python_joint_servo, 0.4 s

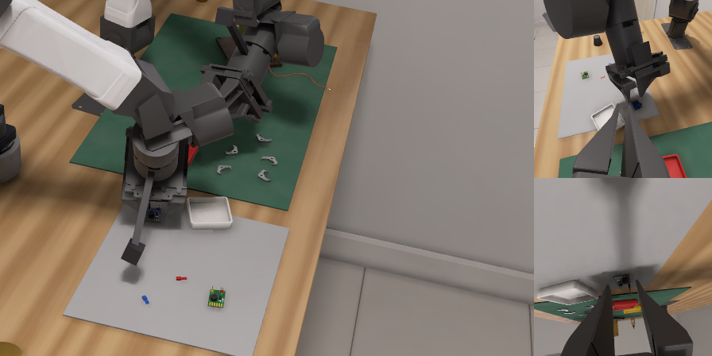R joints 44 13 114 37 57 -62, 274 -7 23, -22 55 -81, -93 -36 0, 33. L joints 11 1 129 38 32 90, 302 83 135, -4 -86 -51, -96 18 -22, 11. Camera 657 -902 813, -20 78 -59, 94 33 12
right.servo_j([0.772, 0.234, 1.991, 0.640, 0.993, -1.087])
right.gripper.move(0.033)
left.servo_j([0.187, 0.010, 2.246, 0.663, 0.552, 1.576])
left.gripper.move(0.011)

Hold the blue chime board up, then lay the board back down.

right.servo_j([0.773, 0.249, 2.013, 0.602, 0.993, -1.087])
